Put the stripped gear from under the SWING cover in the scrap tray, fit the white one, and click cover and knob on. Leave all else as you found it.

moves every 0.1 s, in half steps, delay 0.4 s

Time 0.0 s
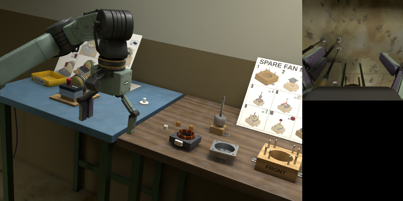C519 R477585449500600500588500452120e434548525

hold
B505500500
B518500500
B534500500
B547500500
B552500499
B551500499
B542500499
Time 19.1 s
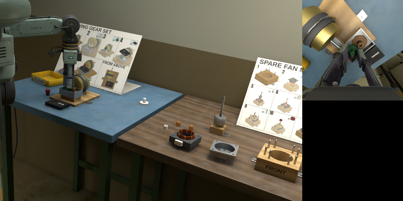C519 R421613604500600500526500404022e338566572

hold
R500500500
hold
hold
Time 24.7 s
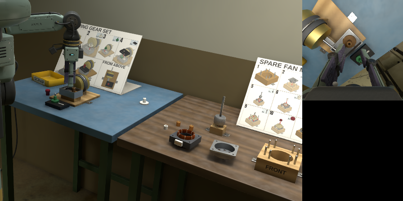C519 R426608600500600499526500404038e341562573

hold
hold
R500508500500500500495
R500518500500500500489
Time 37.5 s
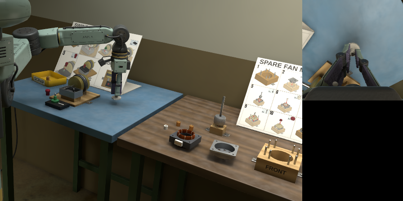C519 R466615606501600501526501404011e378569587

R398470486e408462458
R406478487e416462454
R424488490
R446502492
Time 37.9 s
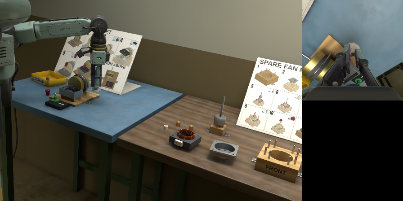C519 R444608603501600501527501404011e358566582

R472512496
R490516499
hold
R500504500
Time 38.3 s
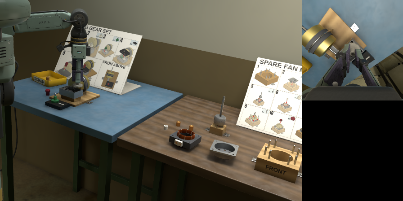C519 R428606601500600501526500404011e343562574

hold
hold
R500502500
R500506500
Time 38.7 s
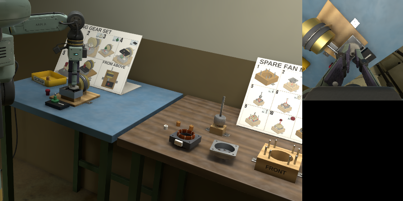C519 R427608601500600500526500404011e342563574

R500510500
R500510500
R500510500
R500510500
R500510500
R500510500
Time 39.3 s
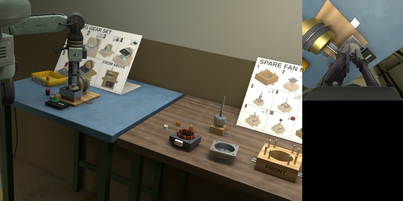C519 R427609601500600500526500404011e342564574

R500510500
R500510500
R500512500
R500510500
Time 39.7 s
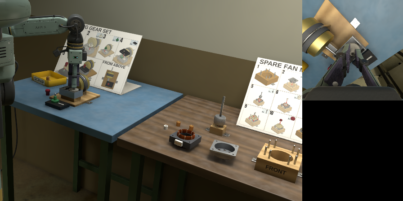C519 R427611601500600500526500404011e342565574

R500508500
hold
hold
R500502500500500500511
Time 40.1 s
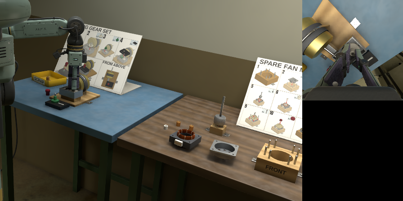C519 R427613601500600500527500404011e342566574

hold
hold
hold
hold
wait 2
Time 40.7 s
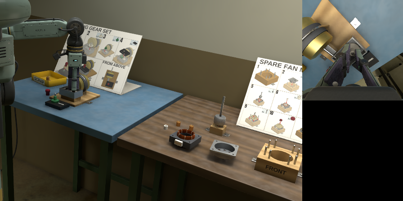C519 R427614601500600501527501404011e341567574

hold
R499494502
R499478502
R490468491498500501508
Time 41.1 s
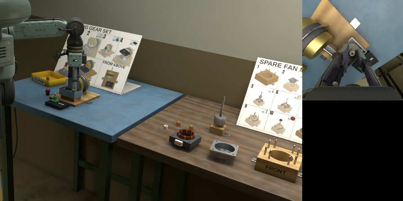C519 R427614601500600501526501404022e341567574

R469474472
R449490454500500500513e448498466
R434506441e431504452
R439516444e436510454
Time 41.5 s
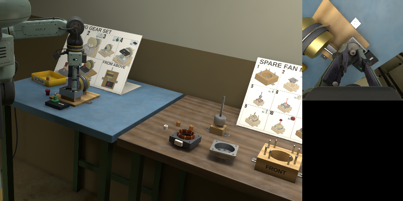C519 R427611601500600500526500404023e341565574

R458518460
R477514479
R490508491
hold
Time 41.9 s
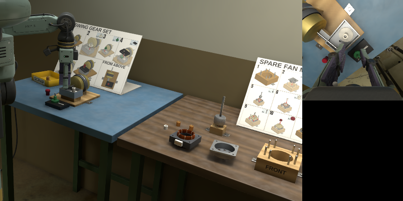C519 R416610591500600501527501404036e329566565

hold
hold
R499514502500500500494
R499528502500500500488
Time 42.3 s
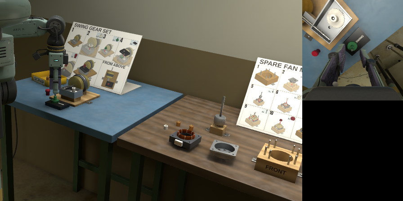C519 R411612587500600500526500404036e326568563

R499536502
R499534502500500500491
R500528500
R500518500
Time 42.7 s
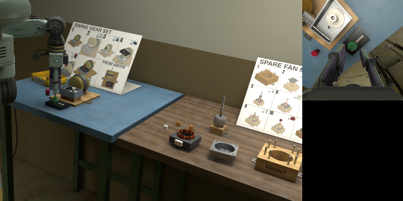C519 R411614587500600500526500404034e325569563

hold
R500502500
R500500500500500500478
hold
